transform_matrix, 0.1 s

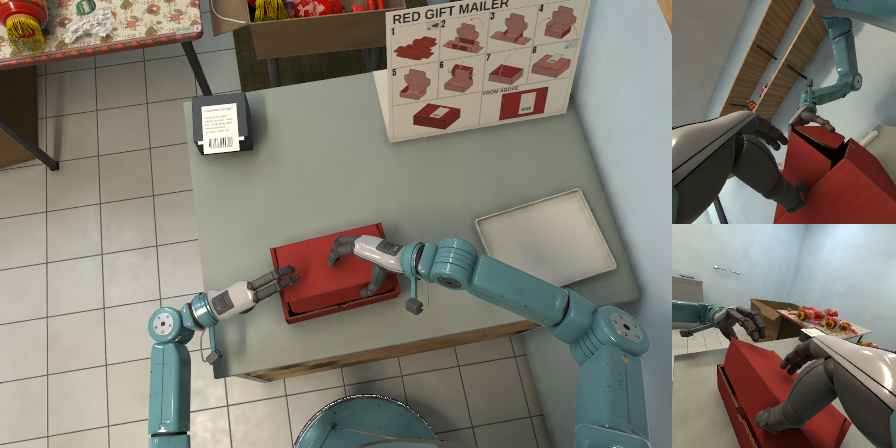R 453 -14 926, -16 49 -86, 81 56 17, 69, tips 17 3 124, 21 86 125, 4 87 125. L 462 113 914, 28 -85 -45, -4 46 -89, 64, tips 15 -9 122, 21 -87 126, 4 -88 125. Base. Camera 235 53 1952, 30 -6 -95, -18 -98 0
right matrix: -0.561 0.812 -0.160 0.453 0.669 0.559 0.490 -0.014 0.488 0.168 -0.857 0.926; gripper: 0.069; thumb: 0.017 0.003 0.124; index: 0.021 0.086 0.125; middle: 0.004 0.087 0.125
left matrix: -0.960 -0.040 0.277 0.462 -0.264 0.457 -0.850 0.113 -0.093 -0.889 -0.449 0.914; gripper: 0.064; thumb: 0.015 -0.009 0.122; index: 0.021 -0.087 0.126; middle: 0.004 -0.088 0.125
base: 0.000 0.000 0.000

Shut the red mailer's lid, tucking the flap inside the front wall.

right matrix: -0.630 0.775 -0.052 0.449 0.634 0.552 0.541 -0.015 0.448 0.308 -0.839 0.907; gripper: 0.053; thumb: 0.015 0.008 0.124
left matrix: -0.961 -0.046 0.275 0.462 -0.264 0.456 -0.850 0.112 -0.086 -0.889 -0.450 0.908; gripper: 0.080; thumb: 0.017 0.007 0.121; index: 0.021 -0.087 0.125; middle: 0.004 -0.089 0.125
